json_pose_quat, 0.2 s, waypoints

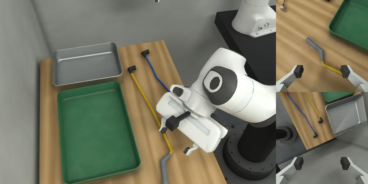R 591 -215 1047, 24 25 -94, 93 -32 15, 80. L 588 261 875, 55 36 -75, 54 -84 0, 80. Camera 747 632 1557, -9 -63 -77, -99 17 -2
{"right": {"position": [0.591, -0.215, 1.047], "rotation": [0.030, -0.795, -0.581, -0.174], "gripper": 0.080}, "left": {"position": [0.588, 0.261, 0.875], "rotation": [0.099, -0.898, -0.263, -0.337], "gripper": 0.080}}

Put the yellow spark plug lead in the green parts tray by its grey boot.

{"left": {"rotation": [0.098, -0.898, -0.266, -0.338]}}
